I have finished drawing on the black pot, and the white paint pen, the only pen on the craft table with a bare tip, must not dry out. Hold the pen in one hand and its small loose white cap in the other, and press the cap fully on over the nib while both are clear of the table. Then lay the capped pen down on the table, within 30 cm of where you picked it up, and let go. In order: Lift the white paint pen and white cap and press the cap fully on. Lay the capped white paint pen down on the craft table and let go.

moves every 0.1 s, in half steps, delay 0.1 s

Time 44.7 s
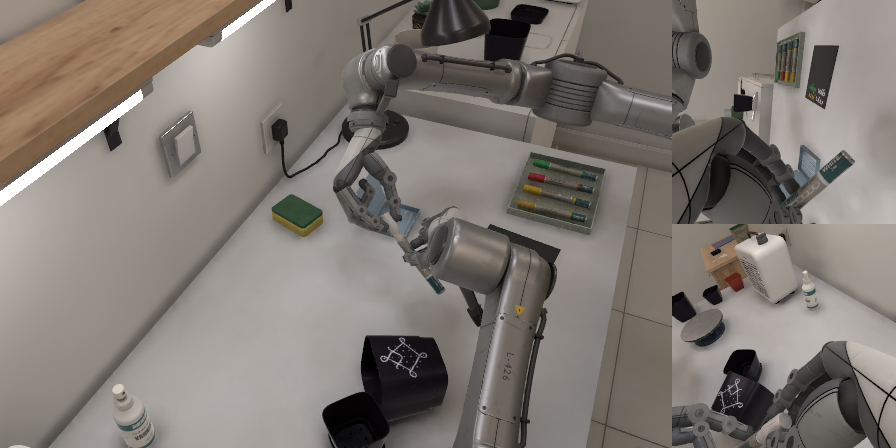C541 R516657432553564445416533457008t516537634i526562636m507560634r489547560e597631480 L527666422445570545434496425010t516463634i526437636m507438635r489454560e534663303

R505494498t503511497 Lt497483494
R506494499 Lt497484494
R507498501 Lt497484494
R505500502 Lt497484494
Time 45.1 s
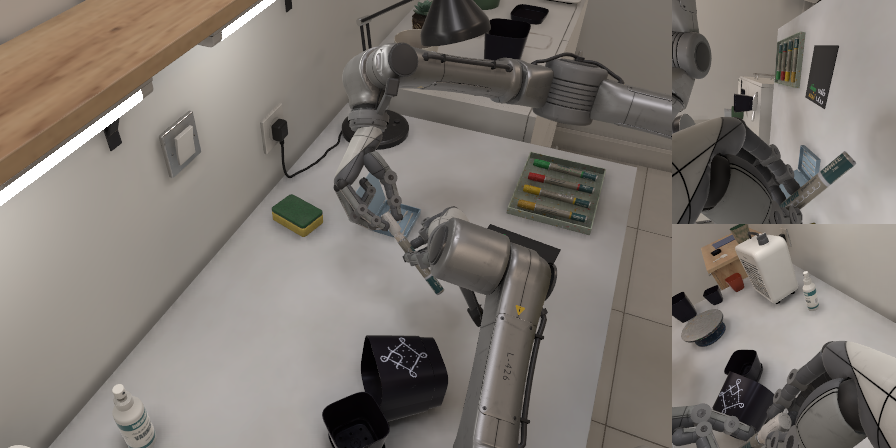C541 R517657432553565445416533457008t516537634i526562636m507560635r489547560e597630480 L527666422445570545434496425010t516463634i526437635m507438635r489454560e534663303

R504502500 Lt497484494
R506504495 Lt497483494
R507504492t503512496i497489496m500498499 Lt497484494
Rt503514496i497488496m500497499 Lt497484494
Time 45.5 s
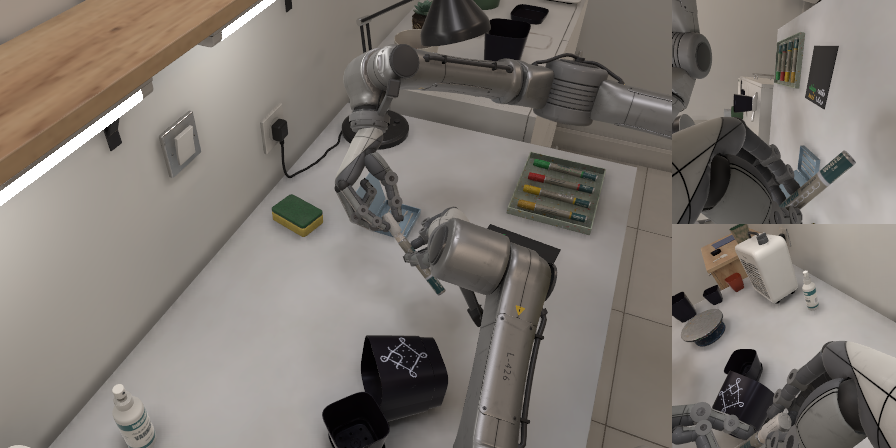C541 R517657432553565445416533457008t516537634i526562636m507560635r489547560e598631481 L527666422445570545434496425010t516462634i526437635m507438635r489454560e534663303

Rt504516495i497487495m500496499 Lt496484495
Ri497486495 Lt496484495
Lt496484495
R504500498 Lt496484494
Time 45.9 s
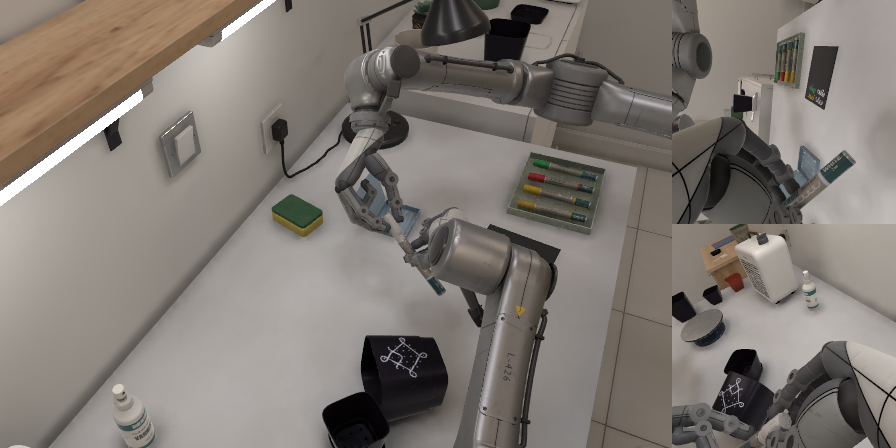C541 R517657432553565445416533457008t516537634i526562636m506560635r489547560e598631481 L527666422445570545434496425009t516462634i526437635m507438635r489454560e534663303

R499494503 Lt496484494
R494488507 Lt496484494
R489482514t504515495m500497498 Lt496484494
R487478515t503511497i497489496m500499500 Lt496484494
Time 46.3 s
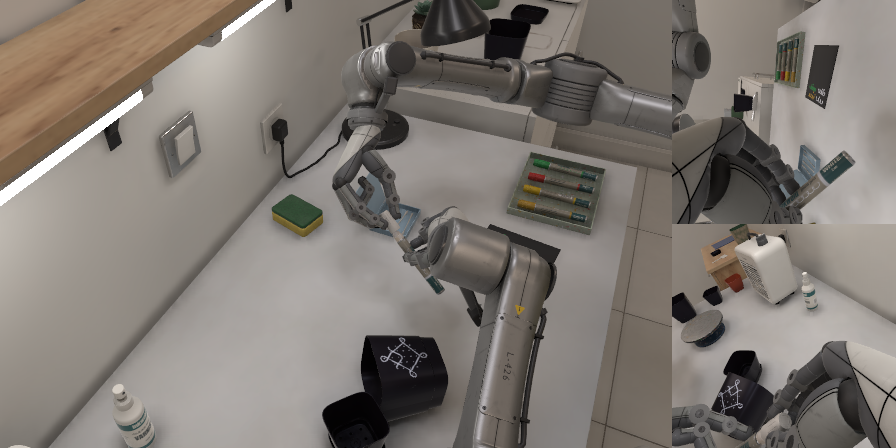C541 R516656433553564445416533457008t516537634i526562636m506560635r489547560e597630480 L527666422445570545434496425010t516463634i526437635m507438635r489454560e534663303

R490482511t503511497 Lt496484494
R493488508t503511497 Lt496484494
Rt503512497i498490496m500499499 Lt496484494
R503496501 Lt496484494
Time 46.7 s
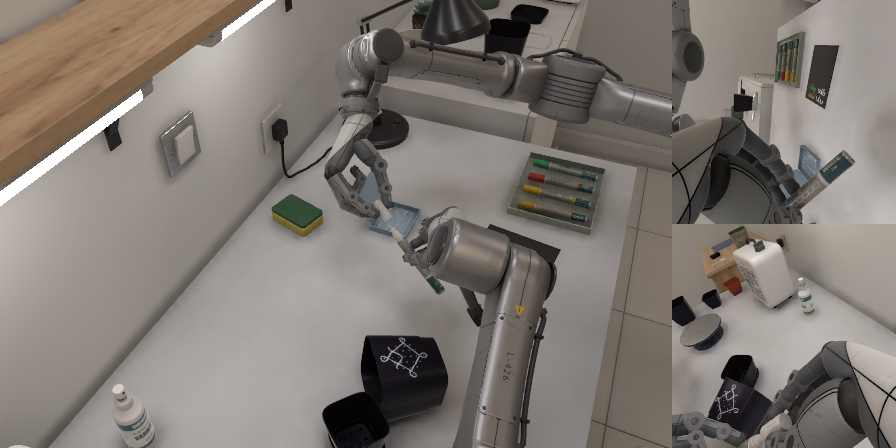C541 R513653436553564445416533457008t516537634i525562636m506560635r489547560e594627476 L527666422445570545434496425010t516463634i526437635m507438635r489454560e534663303

Lt496484494
Lt496484495
R504502498499500498500t503512496i498489496m501498499 Lt496484495
R505510496497498493500t503512496i498488496 Lt496484494
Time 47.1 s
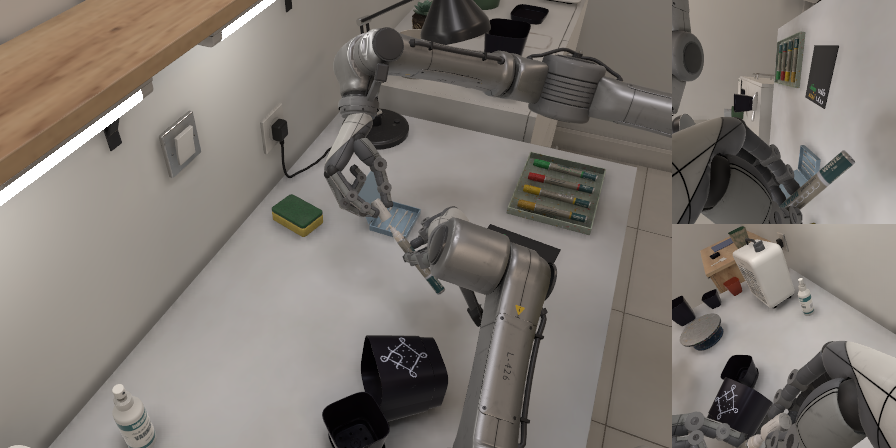C541 R513653436553564445416533457008t516537634i526563636m506561635r489547560e594626476 L527666422445570545434496425010t516463634i526437635m507438635r489454560e534663303

R507516490496496491500t503512496m500498499 Lt496483494
R510516489497498493500t503512496 Lt496483494
R513512490496498495500t503512496 Lt496484494
R512508492 Lt496484494
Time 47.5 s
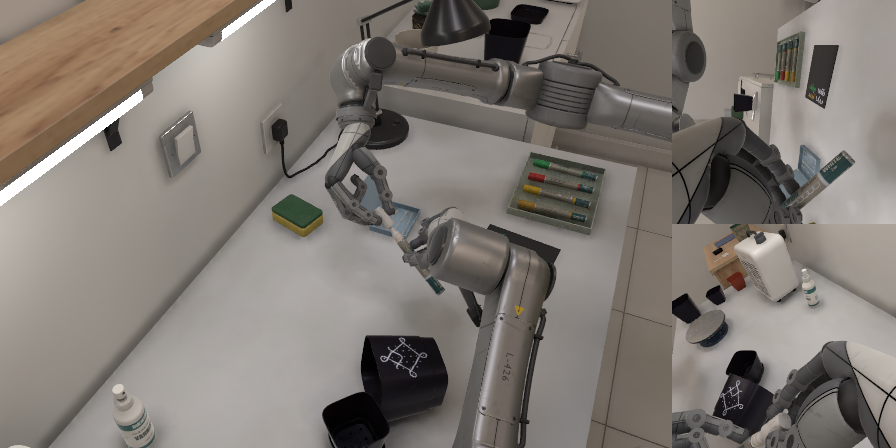C541 R514656434558560444419537455008t516537634i527562636m507561635r489547560e592628474 L527666422445570545434497425009t516463634i526437635m507438635r489454560e534663303

R510506493500500500500 Lt496484494
R508504494t504513496i497488495 Lt496484494
R508502494 Lt496484494
R508502494t504514496m500497499 Lt496484494
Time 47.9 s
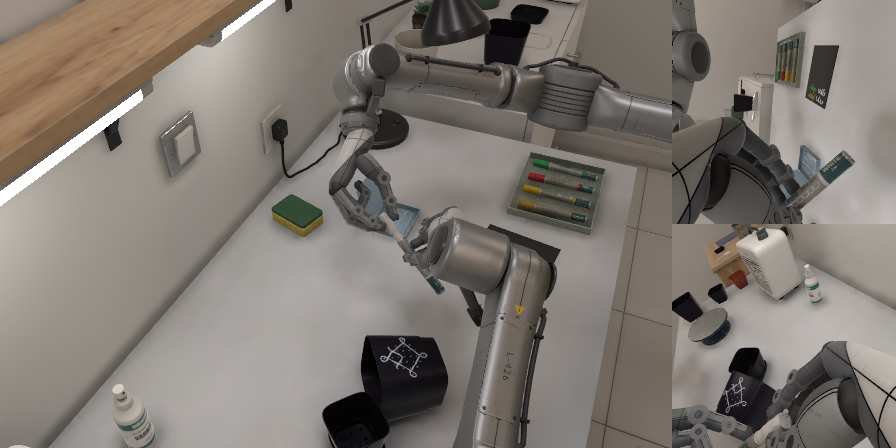C541 R515658433558559444419537454008t516537634i527562636m506561635r489547560e594630475 L527666422445570545434496425010t516463634i526437635m507438635r489454560e534663303

R509502496t504514495i496487495 Lt495484494
R509502496t504514495 Lt495484494
R507502497t504515495 Lt495484494
Lt495484495
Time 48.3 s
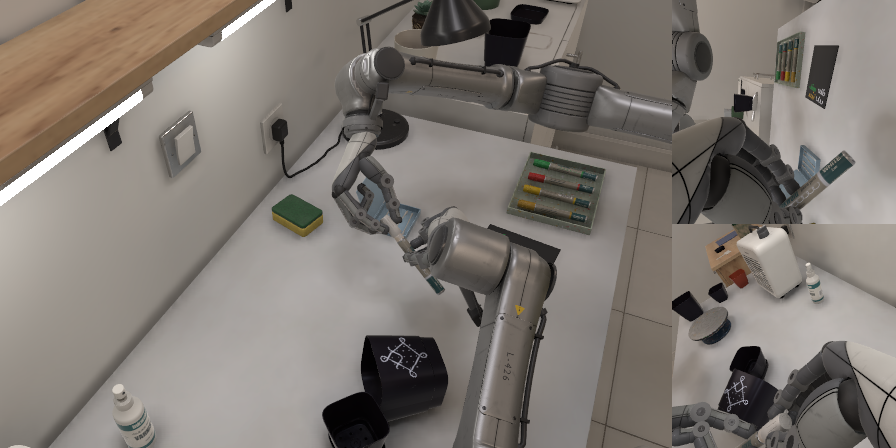C541 R516658432558559444419537454008t516537634i525562636m506560635r489547560e595631477 L527666422445570545434496425010t516463633i526437635m507438635r489454560e534663303

Lt495484495
R504498498 Lt495484495
Lt495484494
Rt504521492i497484493m500495497 Lt496477491i498511496m499510495
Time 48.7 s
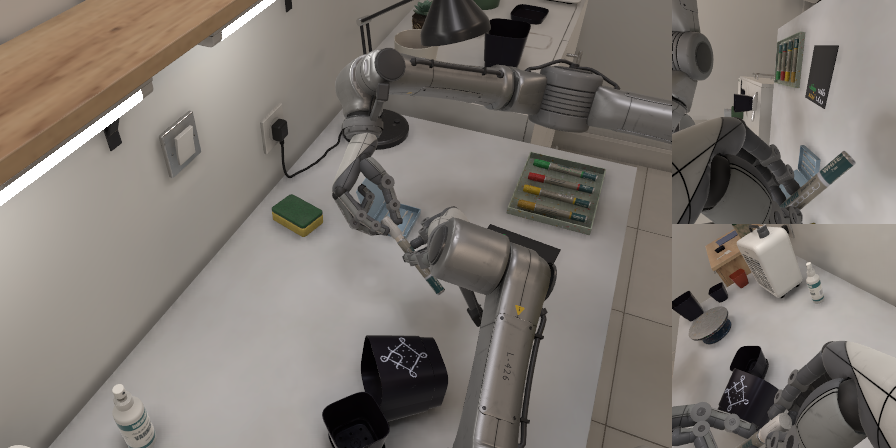C541 R517659432558559444419537454008t516537634i525562636m506560635r489547560e595632477 L527666422445570545434496425010t516463634i526437635m507438635r489454560e534663303

Rt505526489i497481491m500492496 L501496502t498471488i497514494m499513493
Rt505527489 L497494503t498471488
L496492506t498471488i497515494m500514493
Rt504524491 L496492506t498471487
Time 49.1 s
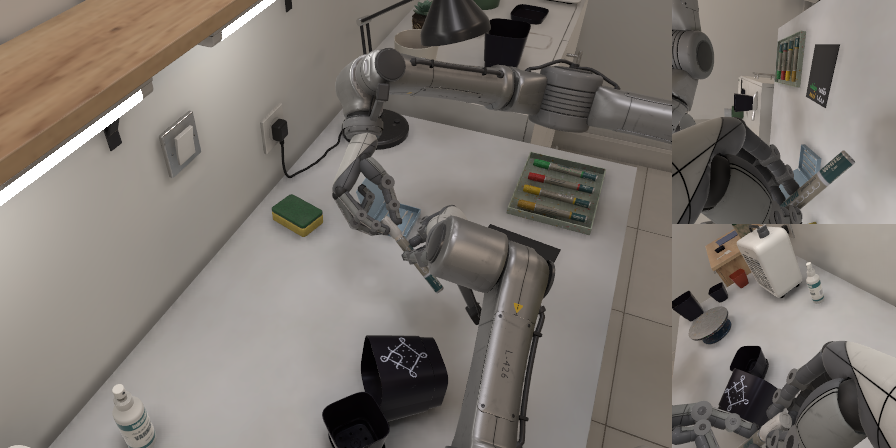C541 R516659432558559444419537454007t517538633i527562635m507560635r489547560e595632477 L526666422445570545434496425008t517462634i525437635m506439634r489454560e533663303

Rt504519493i495483493m500495498 L496492506t497471487
Rt504522491i495482492m500494497 L494492507t497471487m498513494
Rt505526490i495481492m499492497 L494492507t497471487
Rt505529488i495479491m499491497 L494492505t497471487
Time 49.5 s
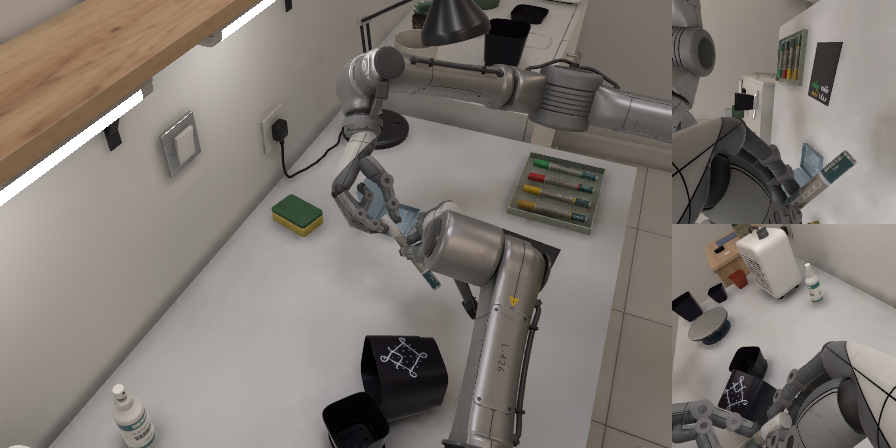C541 R516658432558559444419537455007t516538633i526562635m507560634r489547560e595631477 L526665424445571545434497425008t517462634i526437635m508439634r489454560e533661305

L495492504t497471487
Rt505528488m500491496 L498494501t497472488
Rt505529488m501492496 L505502496t496478491m497514493
L507510492t501485494i498510497m499506498
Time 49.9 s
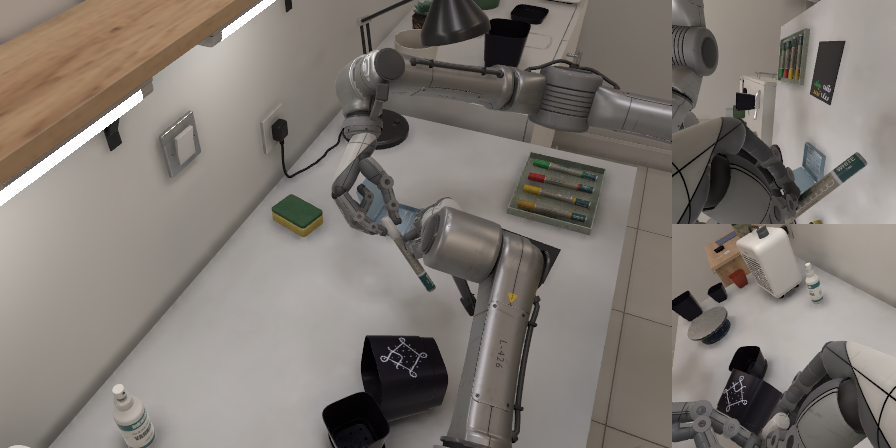C541 R516659432558560444419537455008t516537634i520564636m505559634r489547560e595632477 L525663424445570545434497425000t519450630i525442634m507446631r489454560e532661305

Rt505529487i502478490 L511512491t500488495i498509497m500503499r500500501
Rt504529487 L509510491t498509504i501496501m501493505r500503511
Rt504529487m500492496 Lt499506504m501497504
Rt503525490i496479491m500495498
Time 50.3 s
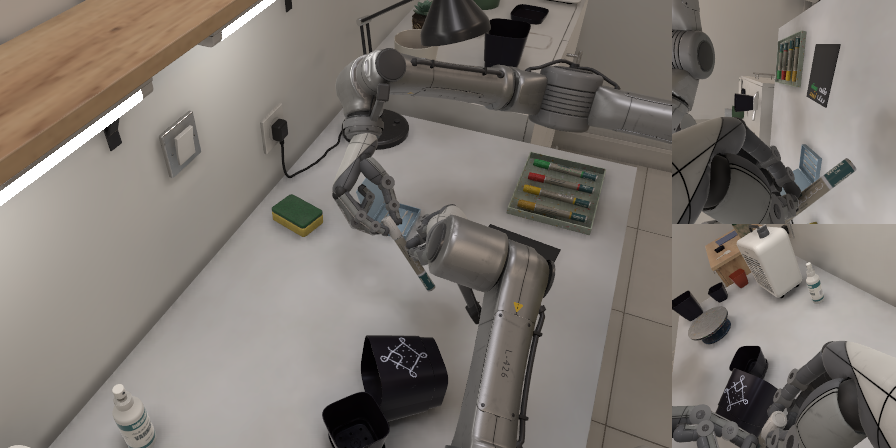C541 R516659432558559444419537455006t517538633i527563636m507559634r489547560e595632477 L527665422445570545434497425000t518452632i525440635m506447632r489456567e533662303

Rt504528488i494478490m499493497 Lt500500502
Rt504528488i493478490 Lt500492497i499506498m500501499r500500499
Rt504528488 Lt502480491i497513496m499507496r500500497
Rt504528488m501496498 Lt503472485i497516494m498512494r500500497
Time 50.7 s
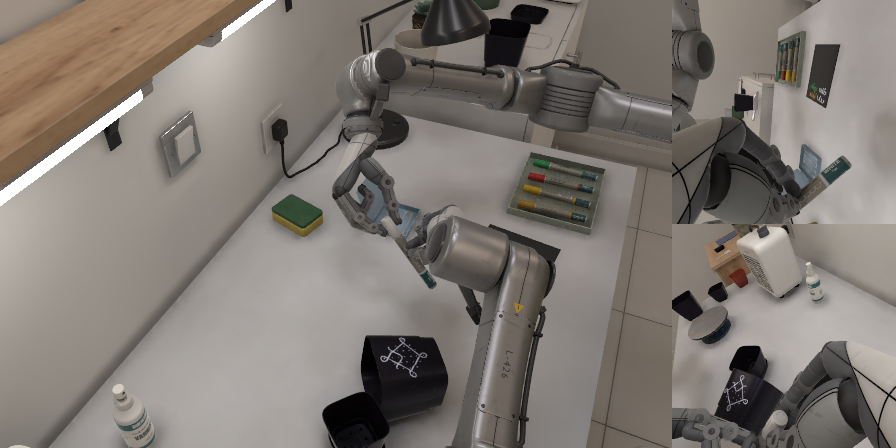C541 R516659432558559444419537454006t517538633i519565636m505557634r489547560e595632477 L527665422445570545434496425000t518453634i526439635m507448633r489457571e533662303

R504498500500500500500t502522491i505480492m501494495 L502498499t503474486r500500497
Rt501513494i505491497m500496497 Lt502479489i497512495m498509495r500500497
Rt501516493i503489496m500494497 Lt503487494i498507497m498504498r500500497
Rt499493504i502504502m501505505r500497511 Lt501496498i499503499m498499501r500499497
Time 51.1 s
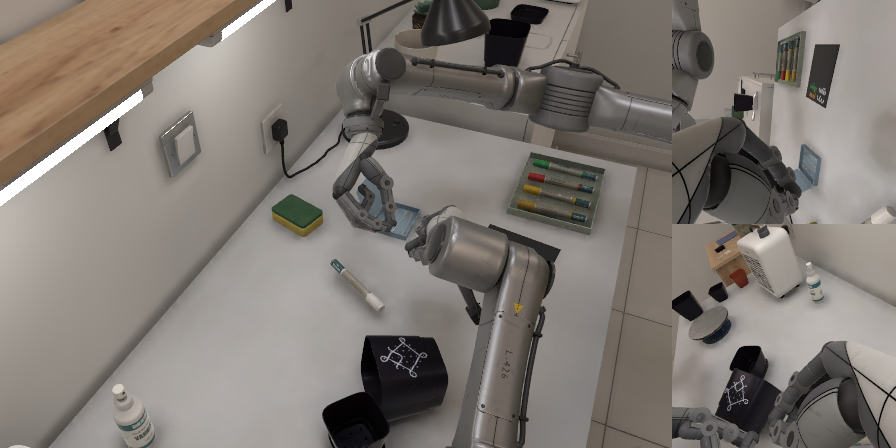C541 R517659432558559444419537454000t518547631i523557634m506553631r489547560e595632477 L527666422445570545434496425000t519449632i526442634m507450633r489457567e533662303

Rt499495504i501500501m501503504 Lt499504501i500500501m500495503r500499497
Rt499497503i500498501m500501503r500498508 Lr500499497
Rt500502501i500496500 Lr500499499
R502498499t501508497i499497498m499496498 Li500501499m500496502r500499501
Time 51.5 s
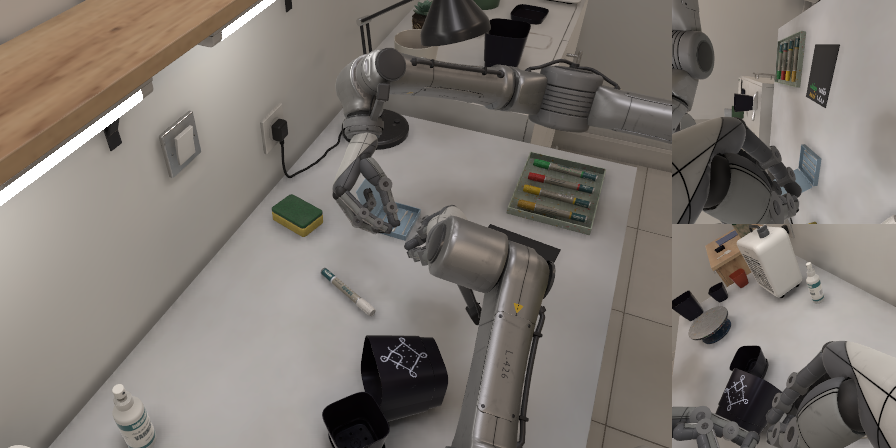C541 R517659432558559444419537454000t517543634i526557636m507556635r489544571e595632477 L527666422445570545434496425000t518451632i526440636m506450633r489455562e533662303

R498498501506498508500t500503498i500501499m500500499 L506496489t499506501i500498500m500492503r500500502
R494498505512492517500t498492500i501510501m500510500 L512492473t497518502i501489501m500481504r500501505
R490502507515490524500t497482501i502517501m500516500 L512482458t495527501i500481500m500473503r500502507
R487510506519488527500t497482501i500516501m500518501 L505470447t496523500i500482500m500478500r500501506
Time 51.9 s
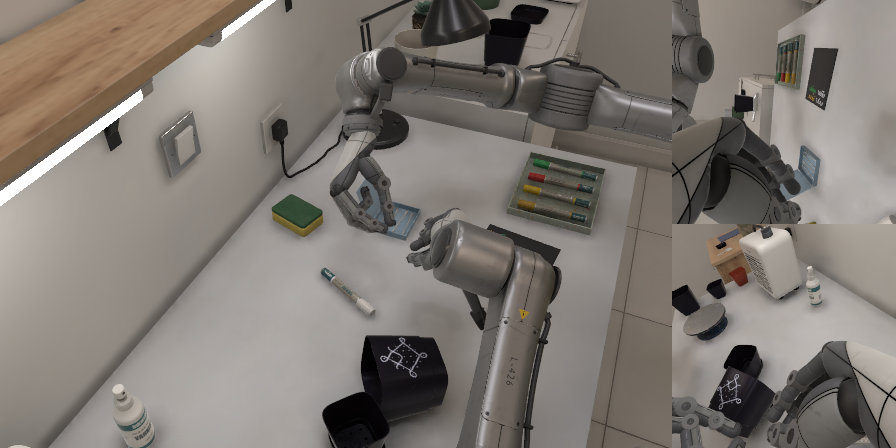C541 R515659433555567450418533453004t517541634i526563636m507561635r489543571e595631477 L528664418445570545434496425013t516463634i527433636m506436637r489456566e534662301

R486520508519488529500i499510500 L501460443i499489499
R487524506519488529500 L498454442t499505500
R487528506519488529500 L497452444t500501500m501499499r500500501
R487530506520488530500 L497454449
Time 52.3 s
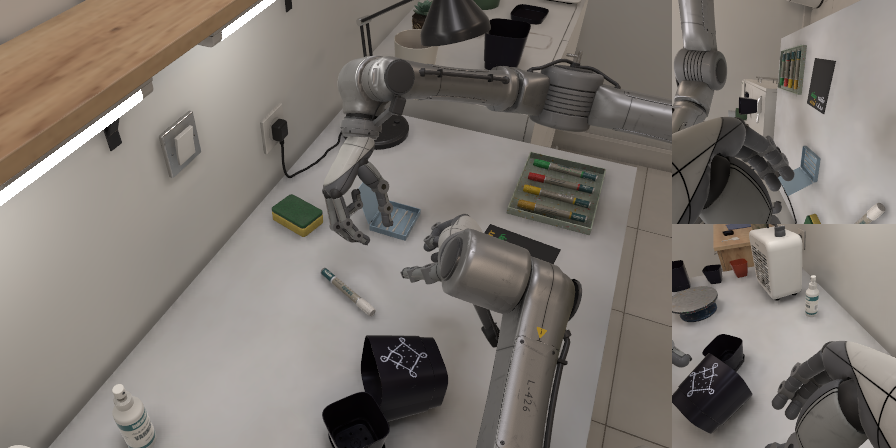C541 R511664435545581463416523450033t515526634i526576636m507575636r489543571e595632478 L528657408445570546434497425046t513481634i526418635m506419636r489456571e534656289

R490534507518488531500 L497458455
R490538507518488529500 L496462462t500499501i500501500
R489544505519488529500e511520510 L496466467
R489550505519488529500 L496472471t500499500
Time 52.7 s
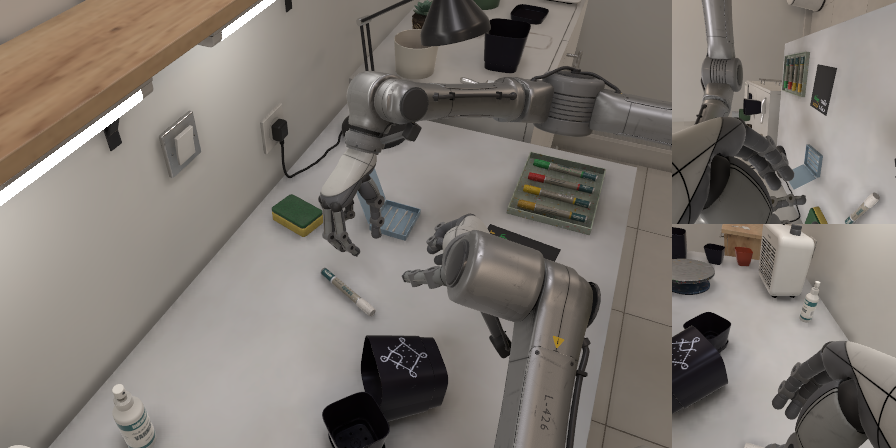C541 R507673437526595481418511444033t515526634i526576636m507575636r489543571e598636480 L527648397445570546434497425046t513480634i526419635m507419635r489457572e535648280

R491552504518488529500 L499478478
R492558506518490529500 L500482485
R494562505515492524500 L500488491
R495560502513492518500
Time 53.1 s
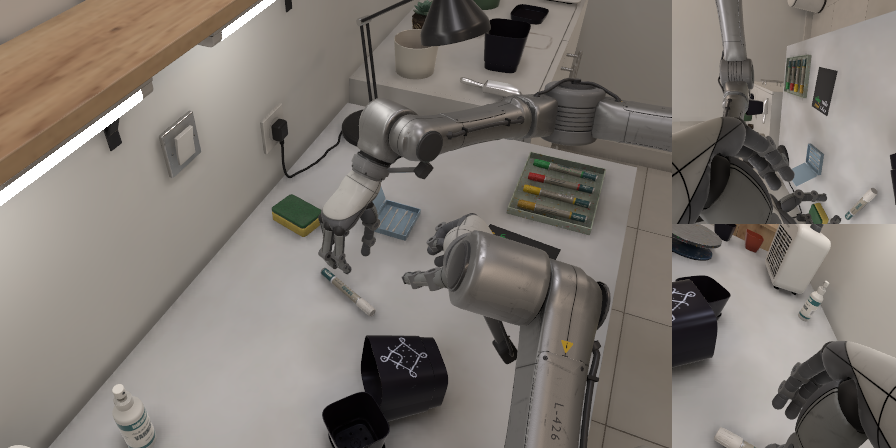C541 R503685439506600496421502439033t515526634i526576636m507575636r489543571e602643483 L526643392445570546434497425045t514479634i526419635m507419635r489457572e536644275

R496552502 L502496499
R500540500502498505500
R503526501
hold
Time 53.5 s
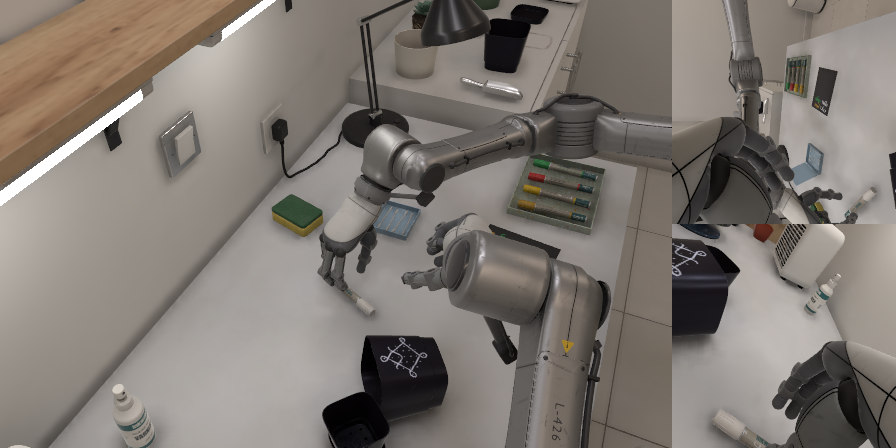C541 R502696439500600500423500436033t515526634i526576636m507575636r489543571e604650483 L526643392445570545434497425045t514479634i526419635m507419635r489457572e536643274

hold
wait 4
R501498502
hold
hold
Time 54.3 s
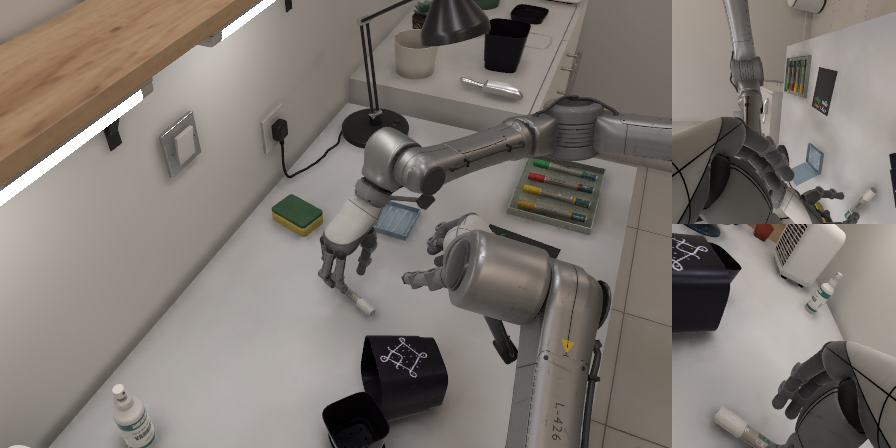C541 R502697439500600500423500436033t515526634i526576636m507575636r489543571e604651483 L526643392445570545434497425045t514479634i526419635m507419635r489457572e536643274

R503518501t500502500i500498500m500498500
R501538502
R501546502t500501500
R500540500
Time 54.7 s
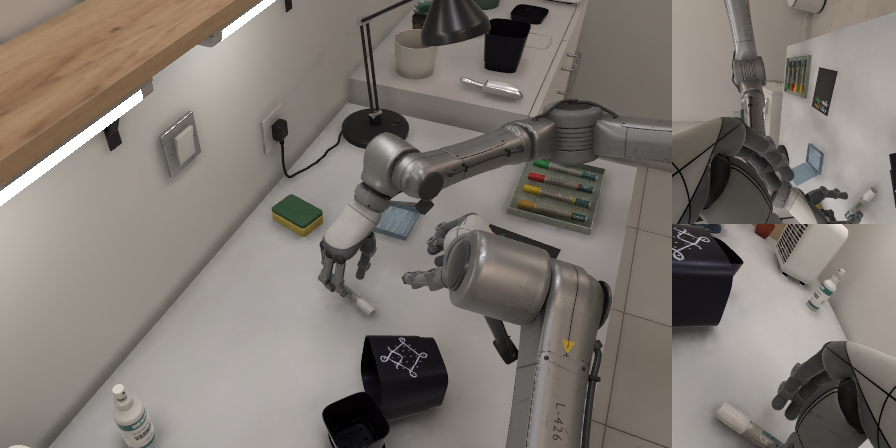C541 R502701440500600500423500436031t515527634i526575636m507574636r489543571e604653482 L526643392445570545434497425045t514479634i526419635m507419635r489457572e536643274

R502532499
R503524501
hold
hold
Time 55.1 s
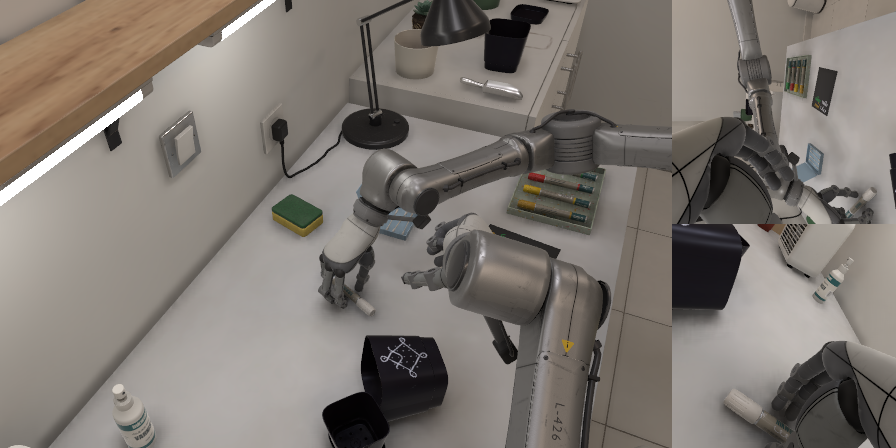C541 R501708439500600500423500436030t515527634i525574636m507573636r489543571e604656481 L526643392445570545434497425045t514479634i526419635m507419635r489457572e536643274

Rt501503500i500495500m500496500
Rt501505500i500494500m500494500
R503508501i500493500m500494500
Rt501505500i500492499m500494499
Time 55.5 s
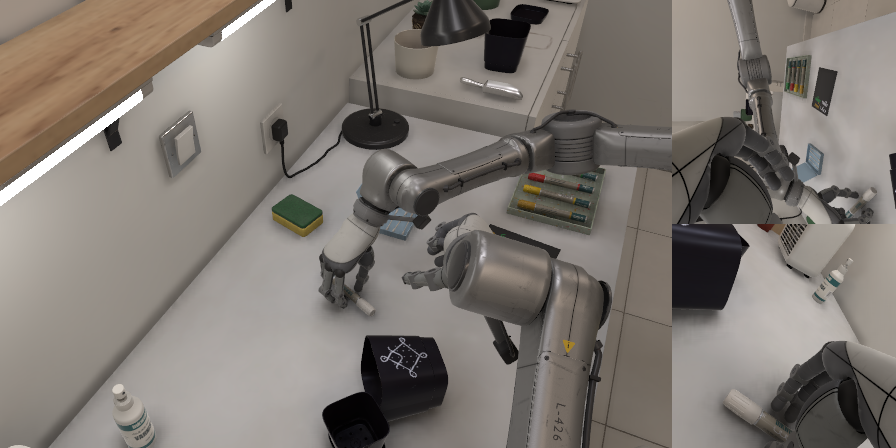C541 R501708439499600500423500436027t515528634i526573636m507571636r489543571e604656481 L526643392445570545434497425045t514479634i526419635m507419635r489457572e536643274

Rt501504500i500492499m500494500
Rt501504500i500492499m500495500
Rt500501500i500495500m500498500
Ri499499500
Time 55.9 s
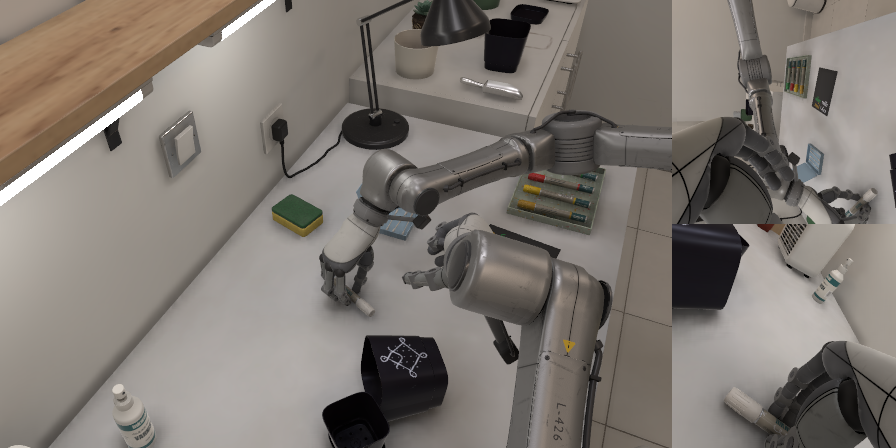C541 R501708440499600500423499436013t516534634i526564636m507563636r489543571e604656481 L526643392445570545434497425045t514479634i526419635m507419635r489457572e536643274

Rt501507498i499498499m500496498r500500499
Rt501513496i499496498m500494497r500500497
Rt501516495i499493498m500493497
Rt501515496i499493498r500500497
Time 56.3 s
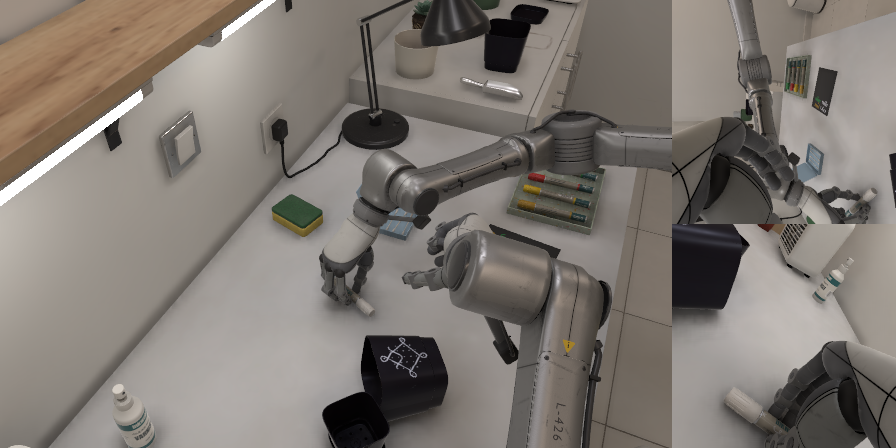C541 R501708440500600500423500436012t516535634i526563635m507562635r489544570e604656481 L526643392445570545434497425045t514479634i526419635m507419635r489457572e536643274

R502496499t501515496m499492497r500500497
R502478499t501515496r500500497
R497456493t501515495r500500497
R491436484t501515495r500501497e480462494
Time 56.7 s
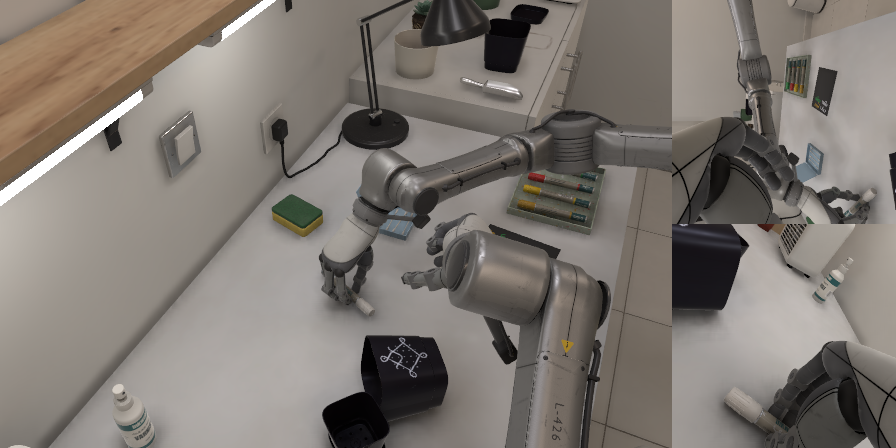C541 R501707439500600500423500436011t516536634i526563635m507562635r489544566e604656481 L526643392445570545434497425045t514479634i526419635m507419635r489457572e536643274

R480436470t501515495r500501497
R462446454t501515495
R453476444t501515495r500501498
R456508447t501515495
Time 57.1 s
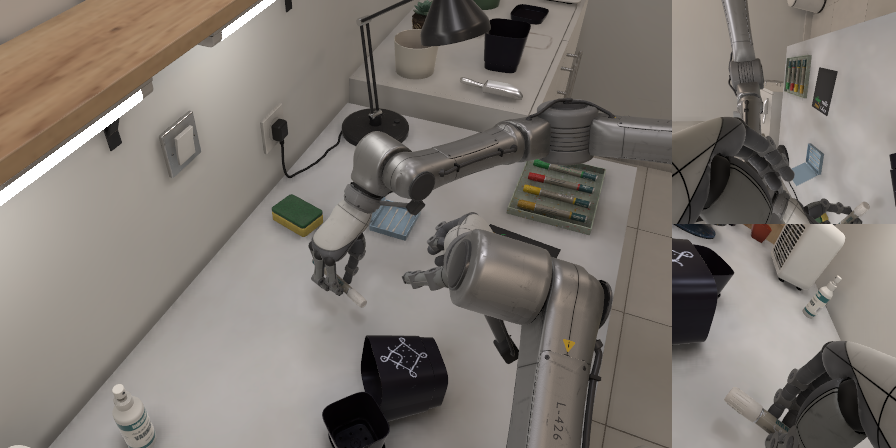C541 R497696435500600500423500436011t516536634i526563635m507562635r489545562e598648477 L526643392445570545434496425045t514479634i526419635m507419635r489457572e536643274

R469534459t501515495r500501499
R479544472t501515495r499501499
R489546485t501514495
R496542491t501514495
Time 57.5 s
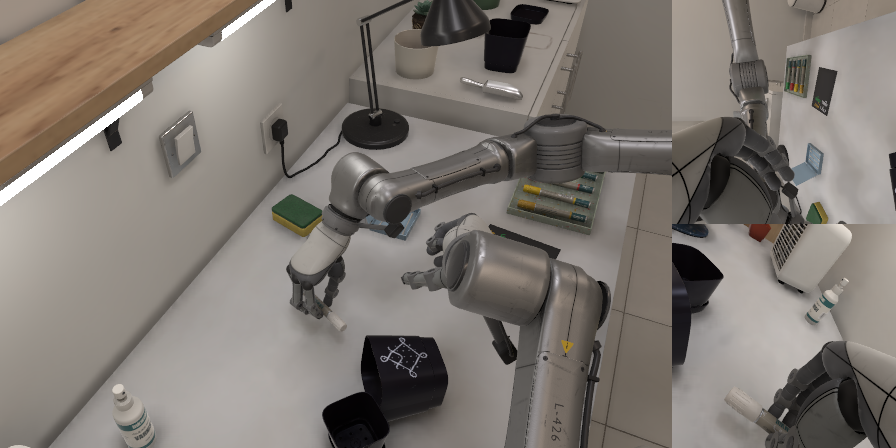C541 R488699424500600500423500436010t516536634i526563635m507562635r489546561e591649465 L526643392445570545434497425045t514479634i526419635m507419635r489457572e536643274

R500534496t501515495
R502524499t501515496
R503514501t501515496
Rt501515496
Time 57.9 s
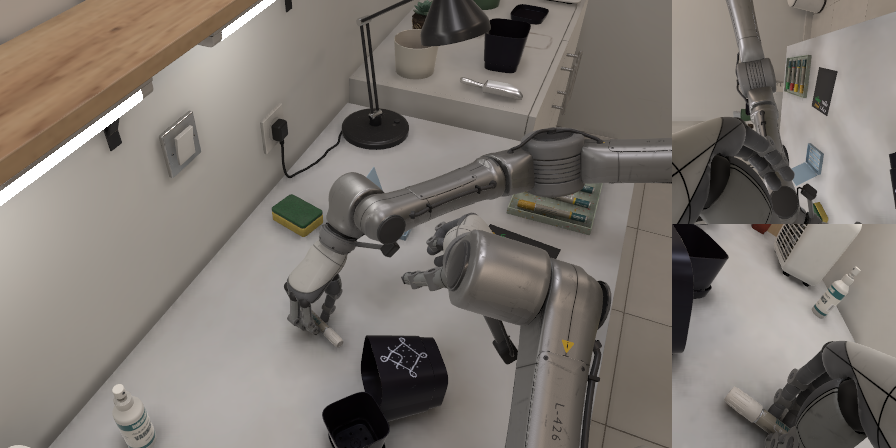C541 R487708423500600500423500436011t516536634i526563635m507562635r488546560e590653461 L526643392445570545434497425045t514479634i526419635m507419635r489457572e536643274

R504504500t501515496m500493497
Rt501515495
Rt501515495
R503498501t500515495
Rt500515495
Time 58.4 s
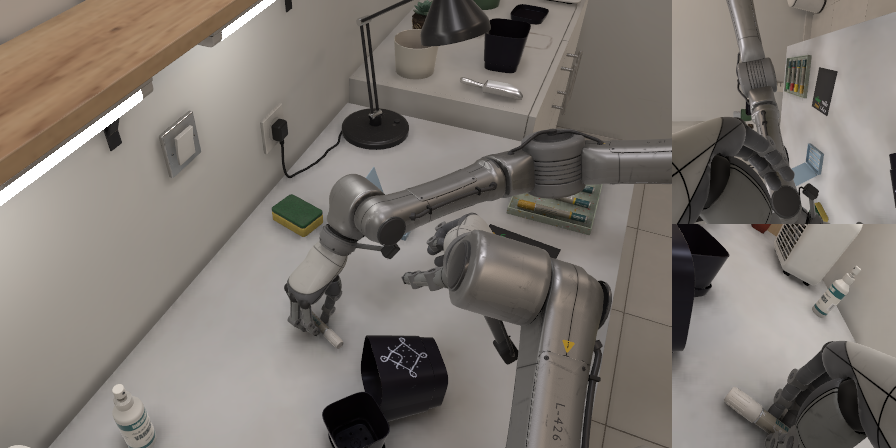C541 R487708423500600500423500436010t516536634i526563635m507562635r488546560e590653461 L526643392445570545434497425045t514479634i526419635m507419635r489457572e536643274

Rt500515495
Rt500515495
Rt500513496i499494498m499494497
Rt500506498i499497499m500497499
Rt500499500i500501500m501500500
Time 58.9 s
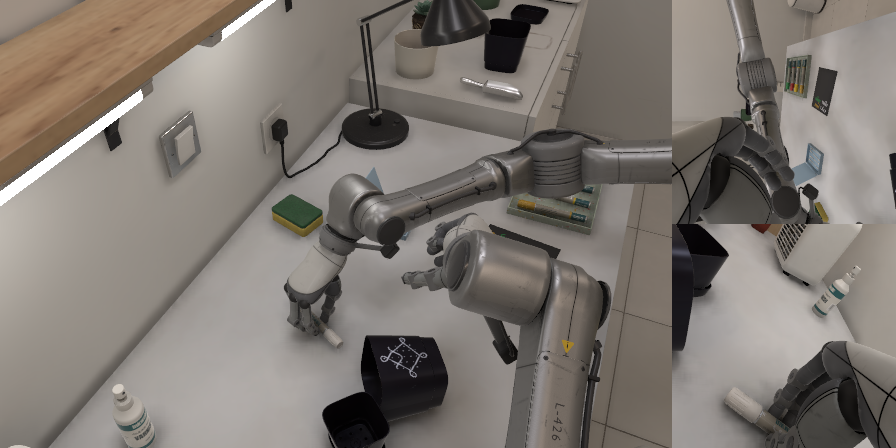C541 R487708423500600500423500436011t516535634i526563635m507562635r488546560e590653461 L526643392445570545434497425045t514479634i526419635m507419635r489457572e536643274

Rm500501500
Ri500501500
Rt500500499i500501500m500501500
Rt500498500i500502500m500502500
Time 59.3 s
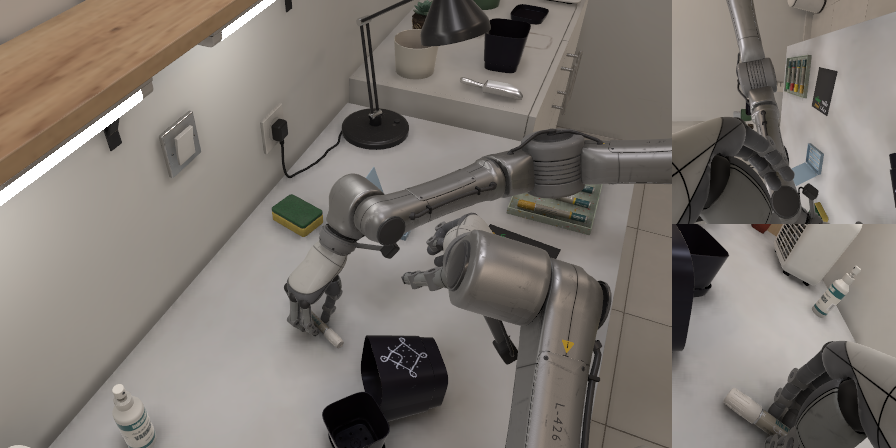C541 R487708423500600500423500436014t516534634i526564635m507563636r488546560e590653461 L526643392445570545434497425045t514479634i526419635m507419635r489457572e536643274

Rt499495500i500507500m500507500r500499502
Rt499494501i500510500m500511500r500499505
Rt499496500i500509500m500507500r501497507
Rt500499500i500502500m500501500r501498507
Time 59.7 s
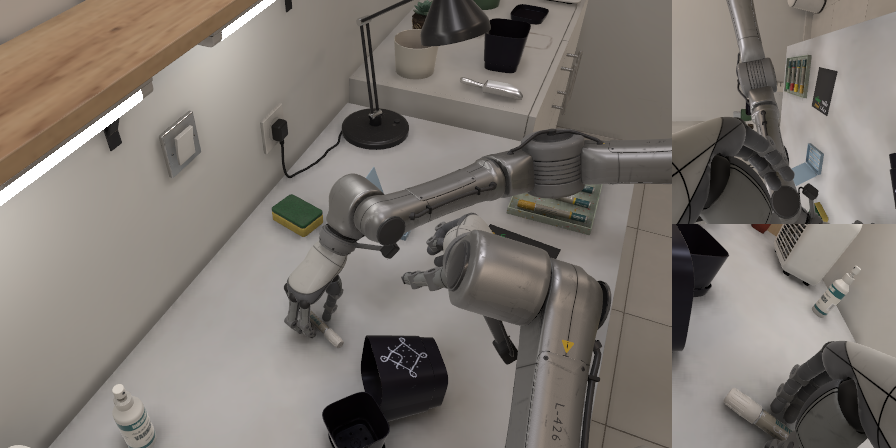C541 R487708423500600500423500436027t515529634i526572635m507572635r488545564e590653461 L526643392445570545434497425045t514479634i526419635m507419635r489457572e536643274

R504488500t499496500i500501500m500501500r500499505
R504472500t499492500i500504500m500505500r500500503
R504448500t498491500i500508500m500509500r500500502
R504430500t499495500i500506500
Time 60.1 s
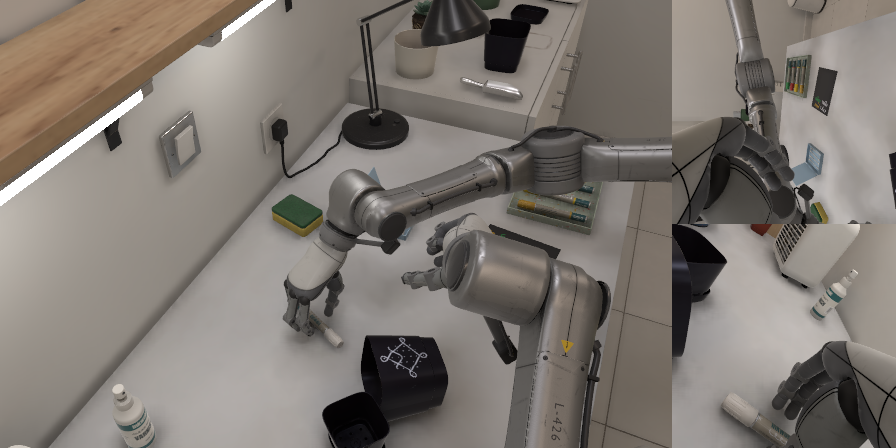C541 R487705423500600500423500436034t514525634i526575635m507574635r489543570e590652462 L526643392445570545434497425045t514479634i526419635m507419635r489457572e536643274

R503424501t500499500
R503428501
R503438501
R503448501
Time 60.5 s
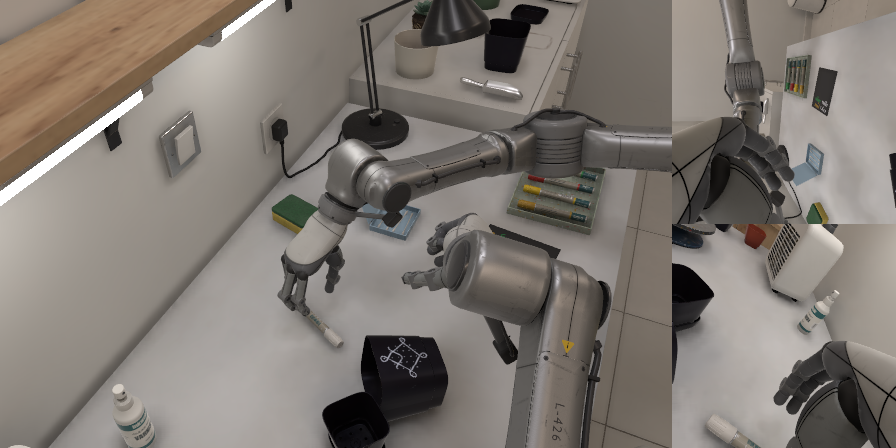C541 R487689423499600500423500436045t514520634i526581635m507581635r489543571e589645465 L526643392445570545434497425045t514479634i526419635m507419635r489457572e536643274

R503466501
R504484500
hold
hold
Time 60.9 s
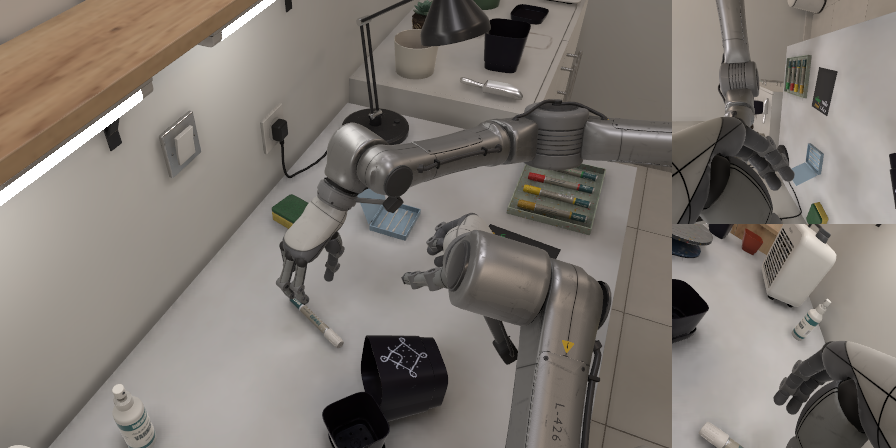C541 R487683423500600500423500436045t514520634i526581635m507581635r489543571e589642465 L526643392445570545434497425045t514479634i526419635m507419635r489457572e536643274

hold
hold
hold
hold
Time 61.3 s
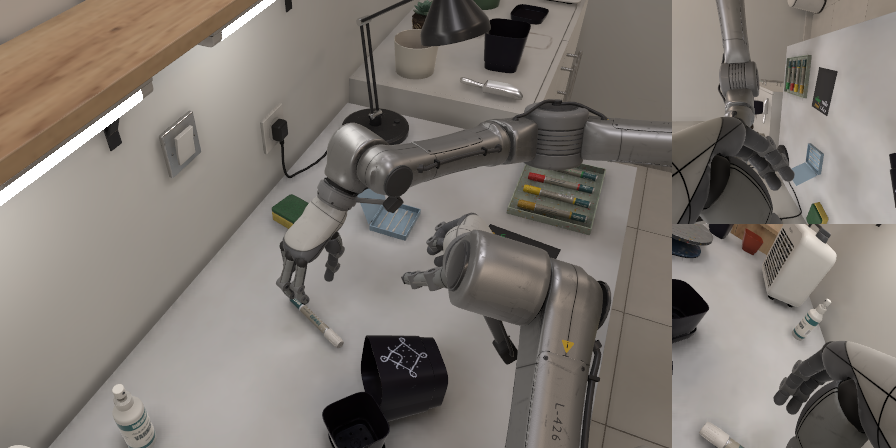C541 R487684423500600500423500436045t514520634i526581635m507581635r489543571e589642465 L526643392445570545434497425045t514479634i526419635m507419635r489457572e536643274

hold
hold
